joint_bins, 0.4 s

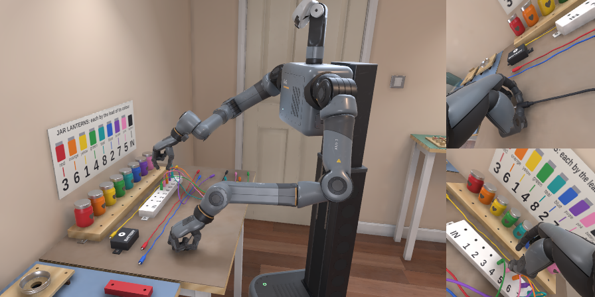R joints 43 40 -60 99 18 -78 78, 626 -109 136, 4 -4 -100, 98 -20 5, 13, tips 24 25 124, 25 66 124, 6 44 75, -13 40 66. L joints 3 29 -19 94 14 -52 23, 566 289 -1, 1 0 -100, -100 3 -1, 0, tips 17 -34 107, 25 -57 109, 6 -44 69, -13 -40 61. Torso joints 732. Base. Camera 597 1140 617, -17 -93 -31, -98 17 1

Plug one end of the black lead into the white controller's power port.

128 128 128 129 128 127 128 35 128 128 128 128 128 128 128 128 128 128 128 128 127 131 130 140 130 118 129 0 128 125 127 128 131 127 128 128 126 128 127 127 128 128 128 128
